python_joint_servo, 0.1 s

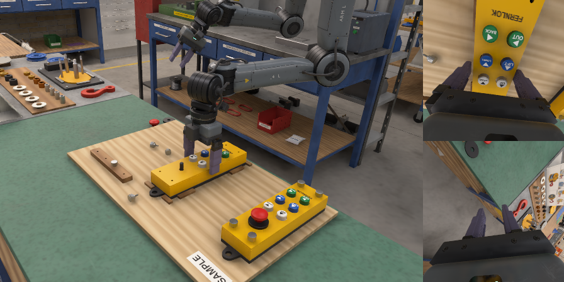R joints 1 15 -21 109 -27 -69 121, 489 -118 184, 52 15 -84, 77 35 53, 38. L joints -9 -3 15 98 47 -88 -14, 329 377 57, 0 1 -100, -74 67 0, 94. Torso joints 651. Base. Camera 239 1216 565, 7 -88 -47, -99 -10 5
right.servo_j([0.016, 0.263, -0.373, 1.899, -0.465, -1.209, 2.110])
right.gripper.move(0.038)
left.servo_j([-0.149, -0.060, 0.257, 1.710, 0.827, -1.533, -0.253])
left.gripper.move(0.094)
torso.move(0.651)
base.move(0.000, 0.000, 0.000)

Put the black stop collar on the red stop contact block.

left.servo_j([-0.201, 0.045, 0.143, 1.835, 0.846, -1.645, -0.215])
left.gripper.move(0.060)
